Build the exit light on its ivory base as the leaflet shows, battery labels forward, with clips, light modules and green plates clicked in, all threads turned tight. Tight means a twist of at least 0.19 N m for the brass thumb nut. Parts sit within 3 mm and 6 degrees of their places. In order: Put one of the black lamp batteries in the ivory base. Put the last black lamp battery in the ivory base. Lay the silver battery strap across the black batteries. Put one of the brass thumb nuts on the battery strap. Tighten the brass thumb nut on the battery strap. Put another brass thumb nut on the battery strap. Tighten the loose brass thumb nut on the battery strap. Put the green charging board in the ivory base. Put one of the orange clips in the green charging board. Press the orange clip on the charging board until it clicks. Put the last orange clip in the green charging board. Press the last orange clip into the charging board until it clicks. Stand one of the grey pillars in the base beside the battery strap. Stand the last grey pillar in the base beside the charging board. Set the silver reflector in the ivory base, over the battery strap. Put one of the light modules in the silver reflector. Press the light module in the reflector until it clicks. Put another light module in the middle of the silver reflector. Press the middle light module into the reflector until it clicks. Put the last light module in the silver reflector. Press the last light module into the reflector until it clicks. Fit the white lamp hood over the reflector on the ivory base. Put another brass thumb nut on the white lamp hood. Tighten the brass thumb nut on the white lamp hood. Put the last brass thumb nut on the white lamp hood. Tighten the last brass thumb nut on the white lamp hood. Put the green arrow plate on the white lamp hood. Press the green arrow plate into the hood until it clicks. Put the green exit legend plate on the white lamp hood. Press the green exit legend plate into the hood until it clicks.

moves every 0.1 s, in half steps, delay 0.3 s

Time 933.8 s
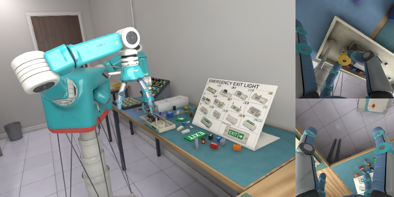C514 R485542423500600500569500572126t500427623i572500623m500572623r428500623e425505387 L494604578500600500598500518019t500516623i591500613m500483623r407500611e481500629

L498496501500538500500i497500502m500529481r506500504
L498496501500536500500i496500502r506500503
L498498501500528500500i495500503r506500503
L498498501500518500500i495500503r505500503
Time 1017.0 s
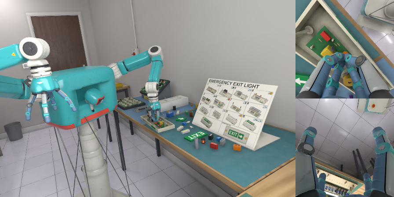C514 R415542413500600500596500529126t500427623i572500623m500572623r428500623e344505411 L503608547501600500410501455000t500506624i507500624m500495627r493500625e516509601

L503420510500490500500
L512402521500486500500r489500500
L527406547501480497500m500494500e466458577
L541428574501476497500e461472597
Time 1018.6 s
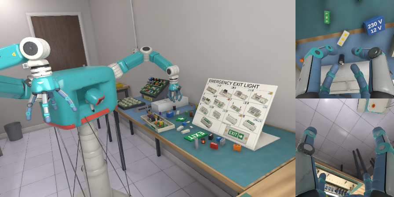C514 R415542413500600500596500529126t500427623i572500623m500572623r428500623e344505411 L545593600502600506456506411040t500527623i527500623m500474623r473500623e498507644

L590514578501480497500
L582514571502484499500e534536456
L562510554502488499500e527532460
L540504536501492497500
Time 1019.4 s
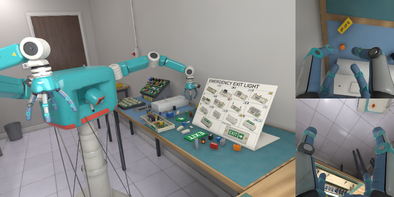C514 R415542413500600500596500529126t500427623i572500623m500572623r428500623e344504411 L577600629501600508482508402040t500527623i527500623m500474623r473500623e509519632

hold
hold
L500516504t500496500i496500500m500504500r505500500
L501534506
L502552508t500496500m500504500
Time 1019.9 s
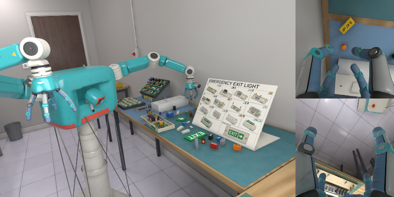C514 R415542413500600500596500529126t500427623i572500623m500572623r428500623e344504411 L578600629501600508481508402040t500527623i527500623m500474623r473500623e510519632

L500558509t500496500i496500500m500504500r505500500
L499548507t500496500i496500500m500504500r505500500
L500530504t500496500i496500500m500504500r505500500
L499514503t500496500i496500500m500504500r505500500
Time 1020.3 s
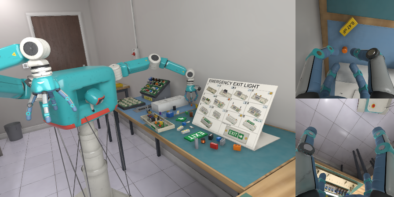C514 R415542413500600500596500529126t500427623i572500623m500572623r428500623e344504411 L578607630501600508482508402033t500523623i523500623m500477623r477500623e511524630

Lt500496500i496500500m500504500r505500500
L500498500502500499500t500496500i496500500m500505500r505500500
Lt500496500i496500500m500505500r505500500
Lt500496500i496500500m500505500r505500500
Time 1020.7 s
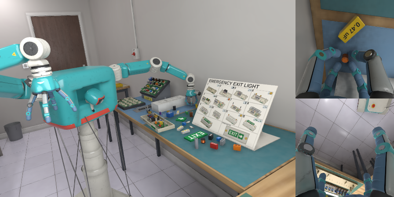C514 R415542413500600500596500529126t500427623i572500623m500572623r428500623e344504411 L578615631501600508482508402023t500518623i519500623m500481623r483500623e512529629

L498496501t500496500i496500500m500505500r505500500
Lt500496500i495500500m500505500r506500500
Lt500499499i497500498m500503498r504500498
Lt500495497i491500495m500509495r510500494
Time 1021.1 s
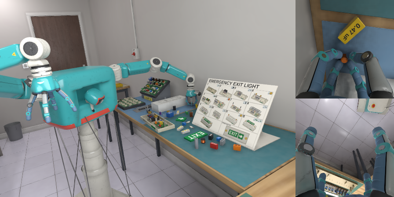C514 R415542413500600500596500529126t500427623i572500623m500572623r428500623e344504411 L578615631502600509482509402013t500513623i515500623m500487623r488500623e512529629

Lt500490494i485500491m500515491r515500490
Lt500489494i484500491m500516491r516500490
L497492499500502500500m500515491
L496474495500504500500t500491495i484500491
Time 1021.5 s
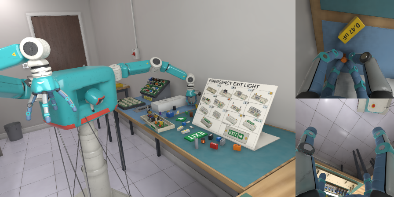C514 R415542413500600500596500529126t500427623i572500623m500572623r428500623e344504411 L578615631502600509482509402010t500512623i514500623m500488623r490500624e512529629

L490452485500508500500
L474432461500514500500
L458428434498522501500
L442446413498528501500e477438520
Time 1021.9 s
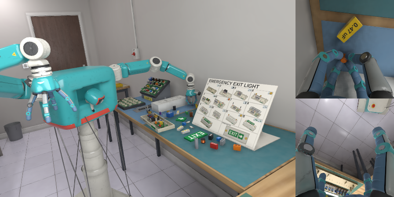C514 R415542413500600500596500529126t500427623i572500623m500572623r428500623e344504411 L578613630502600509480509402008t500511622i513500623m500489622r492500623e512527629

L434470401500530500500
L428488395500534500500
L427498393500538500500
L427504393498540501500
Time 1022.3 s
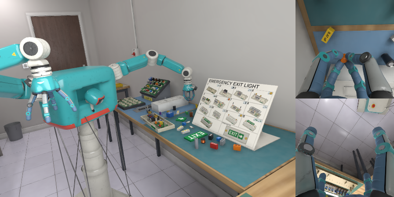C514 R415542413500600500596500529126t500427623i572500623m500572623r428500623e344504411 L570600617503600508465509407008t500511622i513500623m500489622r492500623e507514635

L427510393499540503500e515490466
L427512393501540502500e519488453
L428510395500540500500m501514492e521494447
L428510395498538501500m501514492r514500492e522498440
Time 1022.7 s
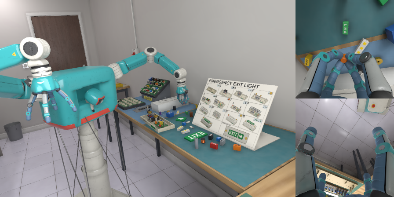C514 R415542413500600500596500529126t500427623i572500623m500572623r428500623e344504411 L555599594506600507441509420008t500511622i513500623m500489622r492500623e506509634

L428510395498536501500m501514492e523498429
L428510395500534500500m501514492
L429510397500532500500m502514492
L431510400500526500500m502514492
